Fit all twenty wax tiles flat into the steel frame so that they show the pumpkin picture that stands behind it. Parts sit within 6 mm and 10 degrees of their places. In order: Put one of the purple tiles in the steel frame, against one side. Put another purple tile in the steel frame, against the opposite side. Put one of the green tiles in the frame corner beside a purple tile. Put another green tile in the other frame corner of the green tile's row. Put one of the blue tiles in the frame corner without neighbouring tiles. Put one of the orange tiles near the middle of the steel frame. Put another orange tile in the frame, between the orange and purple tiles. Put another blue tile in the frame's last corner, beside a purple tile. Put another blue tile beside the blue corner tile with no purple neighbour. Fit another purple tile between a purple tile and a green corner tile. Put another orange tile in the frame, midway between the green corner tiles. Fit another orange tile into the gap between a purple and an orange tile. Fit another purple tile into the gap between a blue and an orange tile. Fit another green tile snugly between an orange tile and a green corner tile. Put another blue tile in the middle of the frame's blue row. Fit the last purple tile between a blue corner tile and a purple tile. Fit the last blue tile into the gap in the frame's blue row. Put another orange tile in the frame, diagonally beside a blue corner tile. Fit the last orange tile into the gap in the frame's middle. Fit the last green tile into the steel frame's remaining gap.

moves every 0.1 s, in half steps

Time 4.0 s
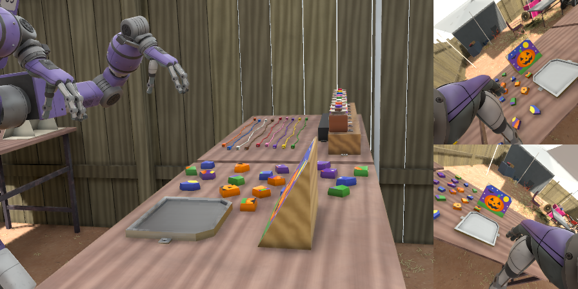C511 R402534527500600500590500456096t515488623i521606624m504606625r487607622e364487464 L455528611500600500410500543096t515512623i521394624m504394625r487393622e396530662

hold
L500502500
R500502500e500496500 Le500500500
Re502492499 L500502500e500500500
Re502486499 Le498498500
Re502482499 Le498498501
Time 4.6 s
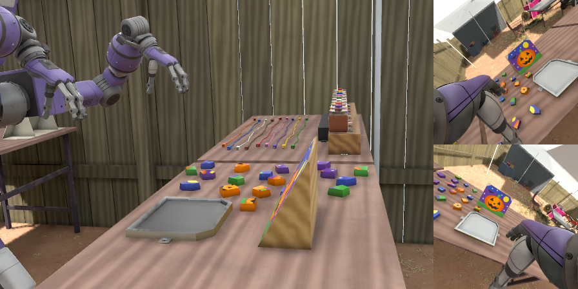C511 R402534527500600500590500456096t515488623i521606624m504606625r487607622e364485464 L455528611500600500410500543096t515512623i521394624m504394625r487393622e396530662

Re504478499 Le496498501
R500502500e504476499 L500502500e496498499
Re504472501 Le494496499
Re502472500 Le492496498
Re501472502 Le490494498
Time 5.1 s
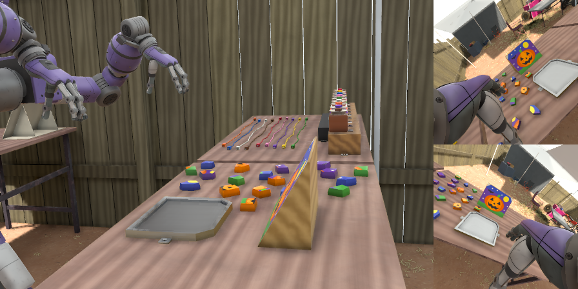C511 R402534527500600500590500456096t515488623i521606624m504606625r487607622e365478464 L455528611500600500410500543096t515512623i521394624m504394625r487393622e395529662

Re501474502 Le490492498
Re499474504 Le488490499
R500500500e499474504 Le488490499
R500500500e499478504 L500500500e490492498
R500498500e497482503 L500498500e492492498
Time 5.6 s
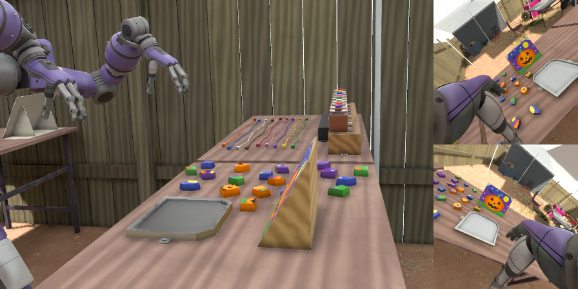C511 R402534527500600500590500457096t515488623i521606624m504606625r487607622e365472465 L455528611500600500410500543096t515512623i521394624m504394625r487393622e392527661

R500498500e498490501 L500498500e494494500
Re498492501
R500498500
hold
hold
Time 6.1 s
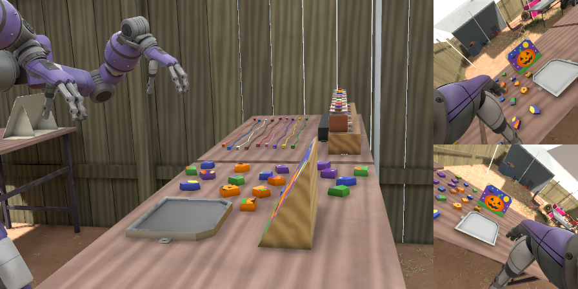C511 R402534527500600500590500456096t515488623i521606624m504606625r487607622e364470465 L455528611500600500410500543096t515512623i521394624m504394625r487393622e391526661

L500498500
R500500502502500500500
R498504508505502503500
R494512515515506508500e502506499
R489522526524512512500e505510497
R485528535535518517500e504516493
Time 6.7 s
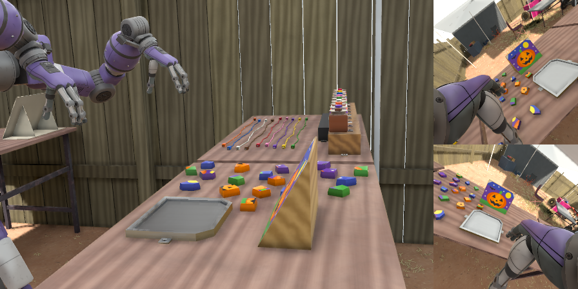C511 R401536530495599510588509453096t515488623i521606624m504606625r487607622e365471465 L455528611500600500410500543096t515512623i521394624m504394625r487393622e391526661

R480532546544524523500e506520493
R475528558551530527500e506524491
R472526569559538536500e506524491
R474518578566548542500e508530492
R479508583570558549500e508532492
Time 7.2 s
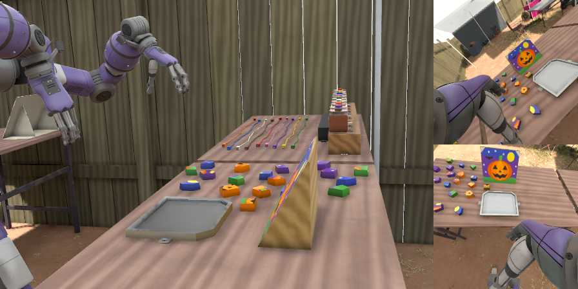C511 R394542548480579558562556445096t515488623i521606624m504606625r487607622e367478463 L455528611500600500410500543096t515512623i521394624m504394625r487393622e391526661

R487496585572566558500e509540490
R499480586576576567500e508548485
R516466583578584576500e507544489
R538460570578590584500e505550487
R565454552578596592500e503554486
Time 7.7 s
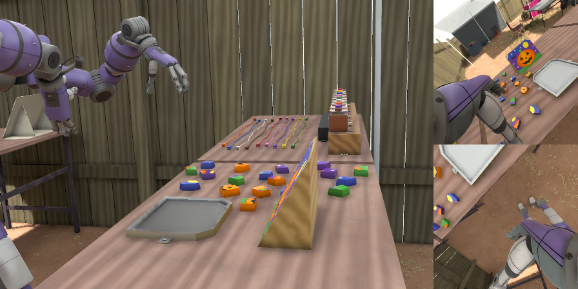C511 R397535571508518598482597483096t515488623i521606624m504606625r487607622e369488461 L455528611500600500410500543096t515512623i521394624m504394625r487393622e391526661

R587458530577600602500e503556488
R608472507578602609500e501556488
R623490480577602610500
R632514453580604615500
R632536428579604611500
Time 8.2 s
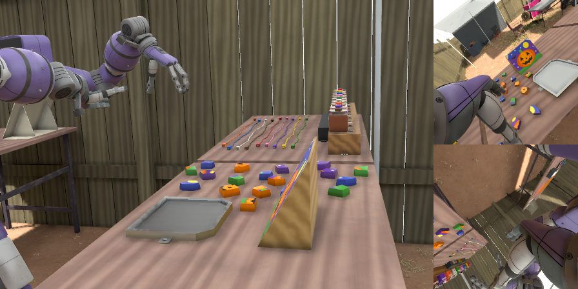C511 R424528571576503565439538569096t515488623i521606624m504606625r487607622e370502459 L455528611500600500410500543096t515512623i521394624m504394625r487393622e391526661

R636556405581608610500
R629568390578608600500
R616570385573604587500e508530510
R597562388560596573500e513514516
R574558395552590563500e514510518
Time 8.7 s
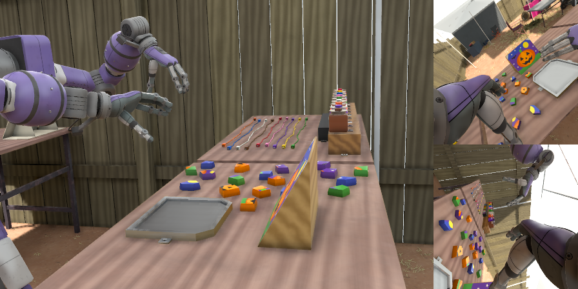C511 R456545544581559504528455585096t515488623i521606624m504606625r487607622e371511460 L455528611500600500410500543096t515512623i521394624m504394625r487393622e391526661

R551558404545584557500e513508520
R530560415541578552500e513506520
R515556423537574549500e514504518
R500556436532568545500e512506518
R489550448526560542500e511504515
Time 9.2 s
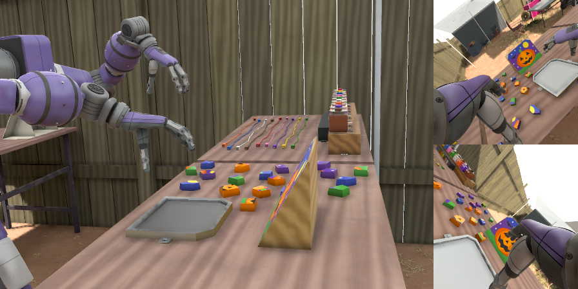C511 R464564520534593490593468517096t515488623i521606624m504606625r487607622e374513465 L455528611500600500410500543096t515512623i521394624m504394625r487393622e391526661

R483540461522552536500e509502515
R479536470519544532500e509504513
R479526478516536527500e506500510
R481522485511528521500e506500508
R486516490508522517500e504500507
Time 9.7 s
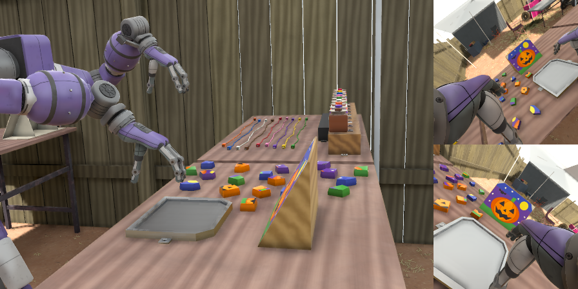C511 R458572512505600498597495477096t515488623i521606624m504606625r487607622e376514468 L455528611500600500410500543096t515512623i521394624m504394625r487393622e391526661

R489510495504512509500
R495502497503506505500
hold
hold
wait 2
L500502498
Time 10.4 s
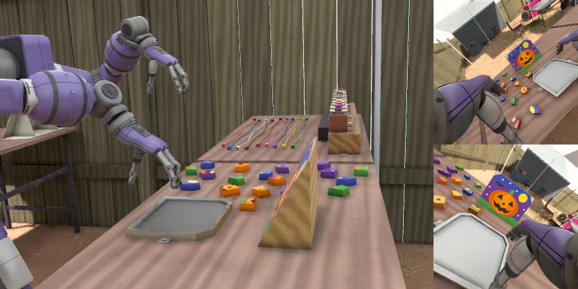C511 R456574512500600500596500471096t515488623i521606624m504606625r487607622e376514468 L455528611500600500410500543096t515512623i521394624m504394625r487393622e391526661

L504506493500504502500
L507514487497508503500e505504495
L511520480495510503500e509514490
L515526473495512503500e512518486
L517532465495516505500e516514486
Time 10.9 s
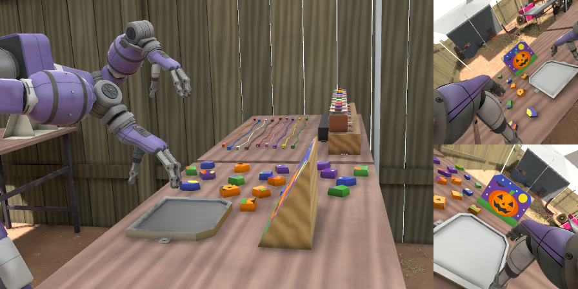C511 R456574512500600500596500471096t515488623i521606624m504606625r487607622e376514468 L458532607498600498413499549096t515512623i521394624m504394625r487393622e393527660

L520538455493518504500e519514482
L522544448491522504500e520516478
L521542443491524504500e523514475
L521550435493526504500e528514472
L522552429493526504500e530512471
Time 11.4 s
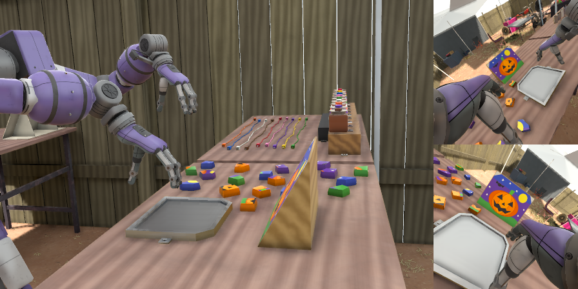C511 R456574512500600500596500471096t515488623i521606624m504606625r487607622e376514468 L463543593492599492425499566096t515512623i521394624m504394625r487393622e399531654

L521550427493526502500e531510469
L519550424494526500500e531506467
L515550423494526499500e531502469
L515550425497524497500e531498467
L513550431499524496500e531496467
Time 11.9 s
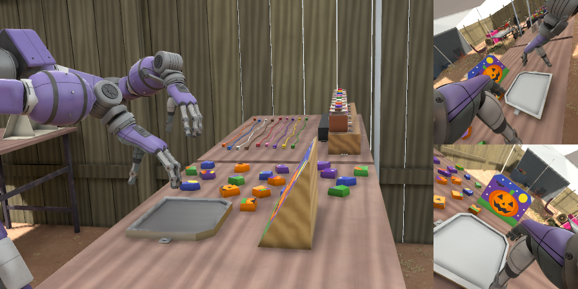C511 R456574512500600500596500471096t515488623i521606624m504606625r487607622e376514468 L467557574489599491442501581096t515512623i521394624m504394625r487393622e408532645

L514546436500522494500e531490467
L513544441501520494500e529488468
L513538450502518492500e526486470
L512536460504516491500e523484473
L513534466504514491500e520484476
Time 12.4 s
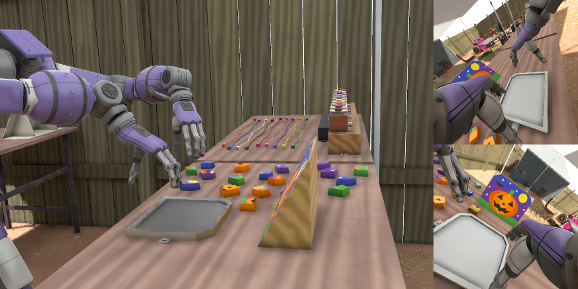C511 R456574512500600500596500471096t515488623i521606624m504606625r487607622e376514468 L471568559493600494458502591096t515512623i521394624m504394625r487393622e415529637

L513526474506512491500e518484478
L513522481506510493500e515486481
L512518486504508493500e514486485
L508514492503506495500e509490490
L505508495503504497500e506494493
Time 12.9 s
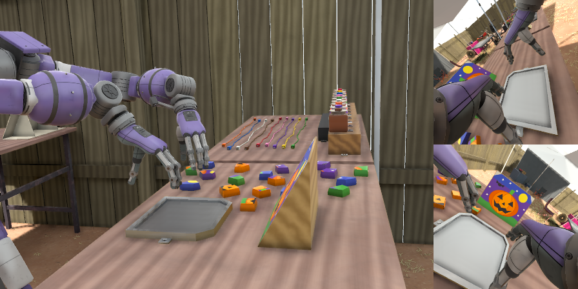C511 R456574512500600500596500471096t515488623i521606624m504606625r487607622e376514468 L475573555499600499466500594096t515512623i521394624m504394625r487393622e419525632

Le503496497
hold
hold
L500500500
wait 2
B502502501
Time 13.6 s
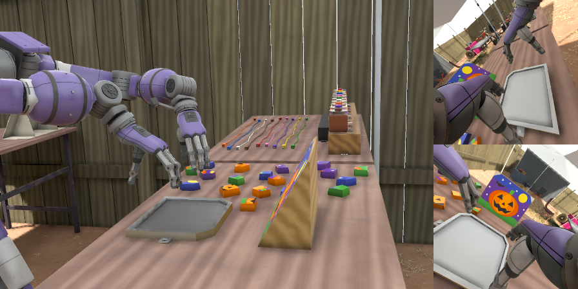C511 R456574512500600500596500471096t515488623i521606624m504606625r487607622e376514468 L475574554500600500467500594096t515512623i521394624m504394625r487393622e419525632

B504506502
B507510503
B510514503
B513517504
B515520505
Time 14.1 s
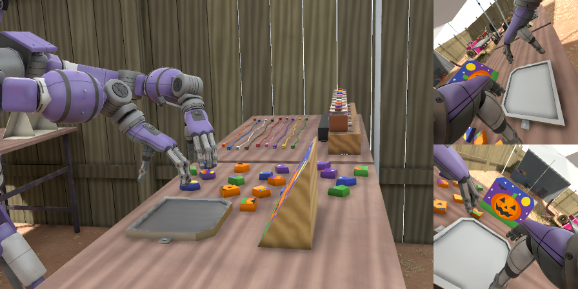C511 R462574516500600500596500472096t515488623i521606624m504606625r487607622e383514472 L481574559500600500466500594096t515512623i521394624m504394625r487393622e425525636

B517523506
R501500502 B518526507
B520529508
B523532509
B525534509
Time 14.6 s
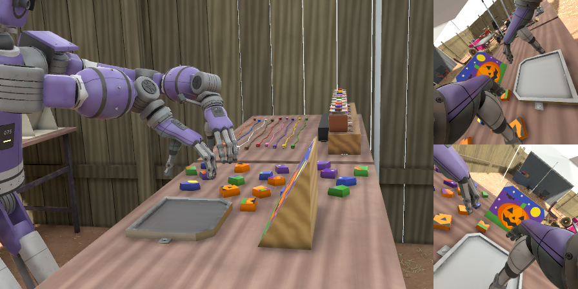C511 R478573528500600500597500475096t515488623i521606624m504606625r487607622e400514482 L496573572500600500463500593096t515512623i521394624m504394625r487393622e437525647

B526535509
B527538510
B528539511
B529540511
B529540511
